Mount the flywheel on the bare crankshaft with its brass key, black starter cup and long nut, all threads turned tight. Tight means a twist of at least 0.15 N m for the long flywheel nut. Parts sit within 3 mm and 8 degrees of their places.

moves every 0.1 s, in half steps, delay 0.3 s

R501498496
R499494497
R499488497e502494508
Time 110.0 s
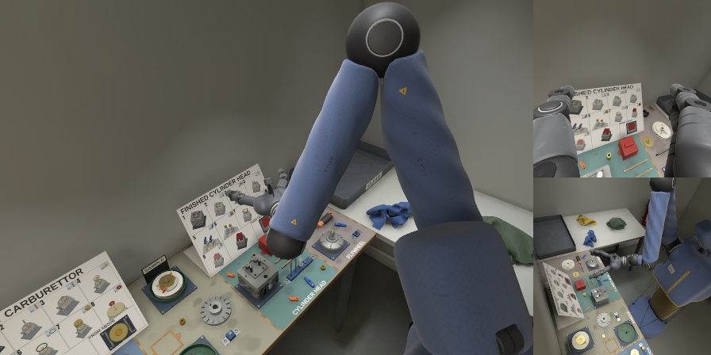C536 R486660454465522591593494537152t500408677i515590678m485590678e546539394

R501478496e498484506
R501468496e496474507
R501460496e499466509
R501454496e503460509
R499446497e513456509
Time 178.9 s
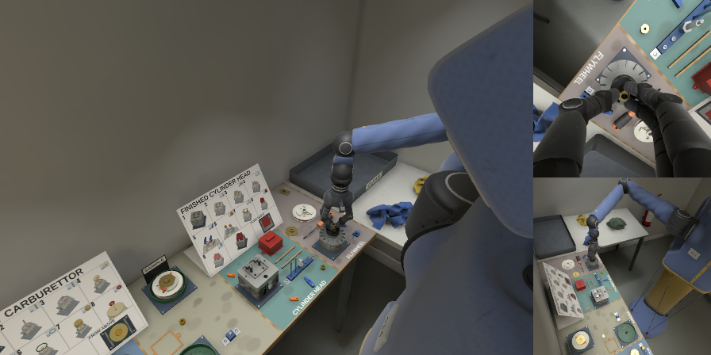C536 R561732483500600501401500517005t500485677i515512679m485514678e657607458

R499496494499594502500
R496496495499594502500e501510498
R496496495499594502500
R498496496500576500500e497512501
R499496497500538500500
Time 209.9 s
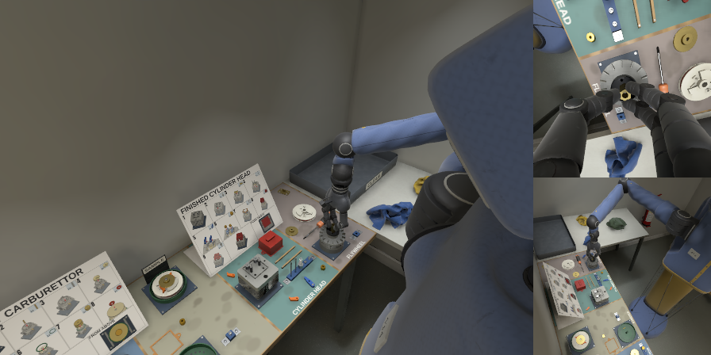C536 R561733482500600500458500591003t500487676i515515678m485512677e657605458

R498498499500526500500e500506500
R499498497500520500500
hold
R501498498500504500500
hold
hold
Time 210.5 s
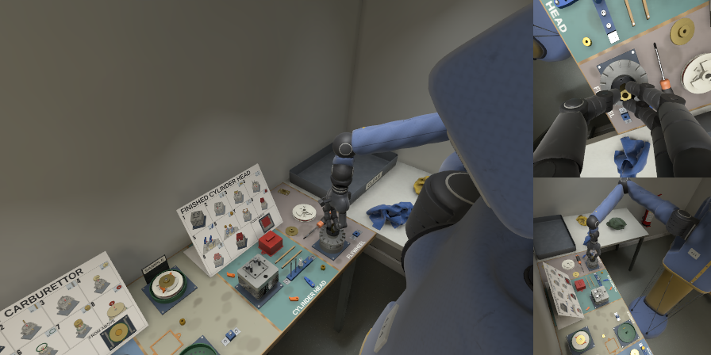C536 R561733482500600500469500595003t500487676i515515678m485512678e657606458

R498498499500524500500
R498498499500542500500
R498498499500532500500
Re500506500
hold
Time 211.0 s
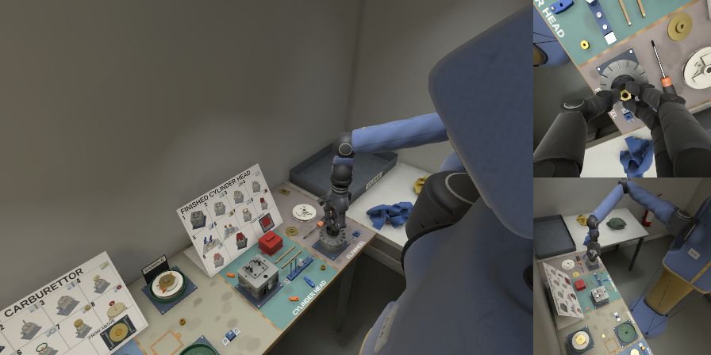C536 R561733482500600500479500598003t500487676i515515678m485512678e657606458

hold
hold
R501496498500498500500t500504499i500494498m500497499
R501496498500494500500t500500501i500499500m500499500
R501494498500494500500t500499500i500501500m500501500
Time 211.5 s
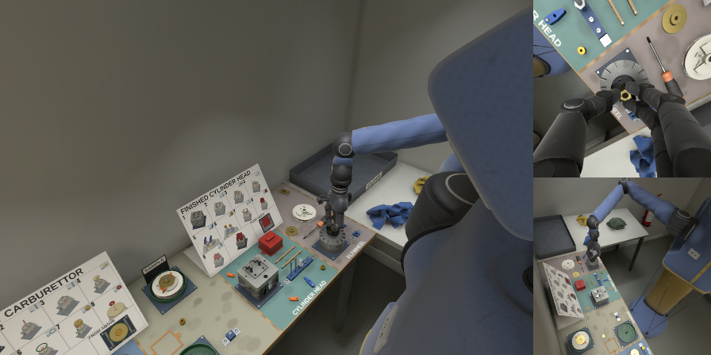C536 R561733482500600500487500599003t500487676i515514678m485512678e657607458

R501490498t500498499i500503500m500502500
R501474498500506500500t500497499i500504500m500504500
R502456497503510499500t500492499i500508499m500508499
R502438489508498498500t500484500i500516499m500516500
R501428484515484496500t500478500i500521499m500522500
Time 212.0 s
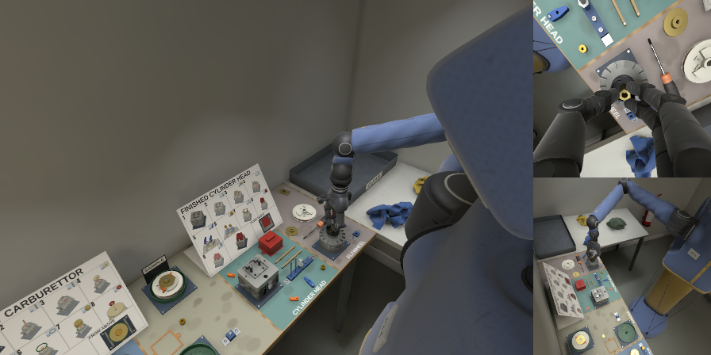C536 R560732482500600500484500599010t500484677i515517679m485515678e657606458

R500434478523470491500t500474500i500526500m500526500
R498448474528462490500t500473500i500527500m500528500
R499456473531458490500t500476500i500523500m500525500
R501456474531460490500e513498492
R504456473531460490500
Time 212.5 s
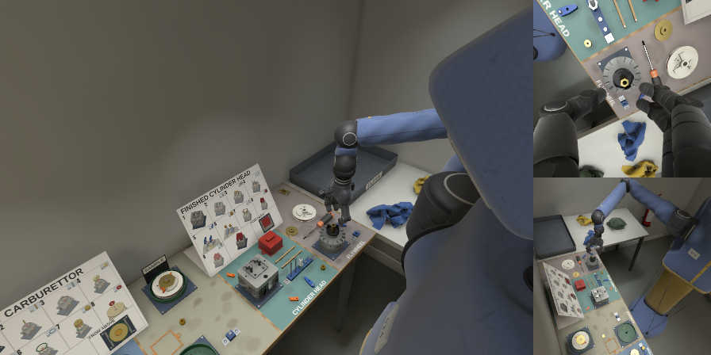C536 R561716480502599514471487595060t500458677i515541678m485540678e661604455

R504458473531460490500
R502462475526464491500
R502466479523470491500
R501472484519478493500e521508483
R501482491512484496500e527526475
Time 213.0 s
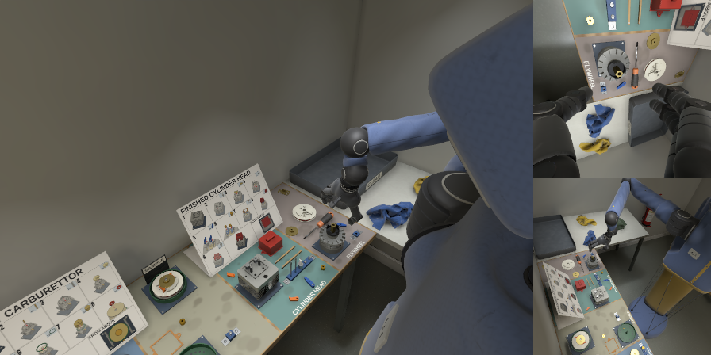C536 R561704474500591542436467570099t500439677i515560678m485560678e663602453

R501492496507490497500e523524480
hold
R497494498
hold
hold
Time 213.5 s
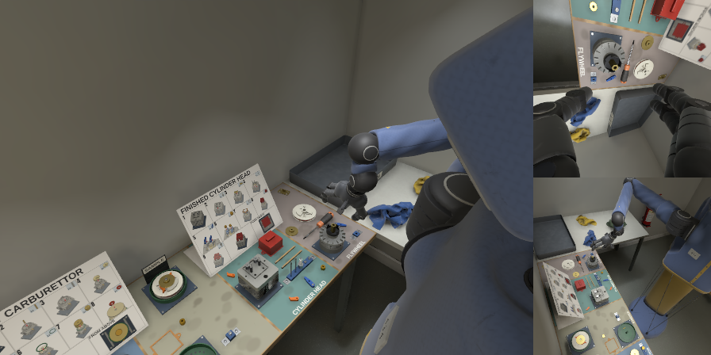C536 R562700472495585553424463553099t500438677i515560678m485560678e667605450

hold
hold
hold
hold
hold
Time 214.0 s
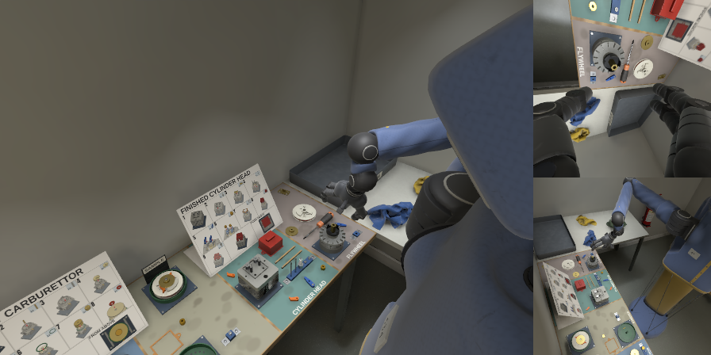C536 R562700472496585552424463554099t500438677i515560678m485560678e666604450

hold
hold
hold
hold
hold
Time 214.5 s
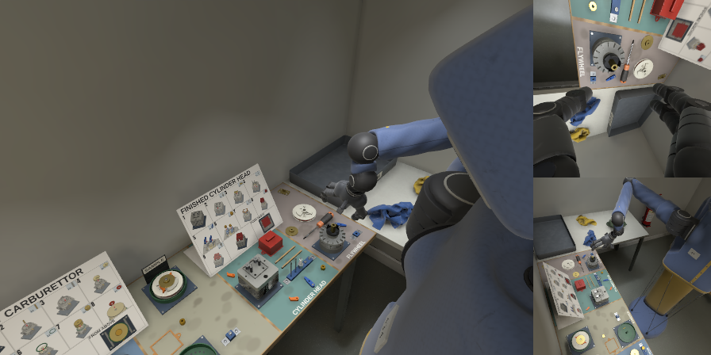C536 R562700472496585552424463554099t500438677i515560678m485560678e666604450

done
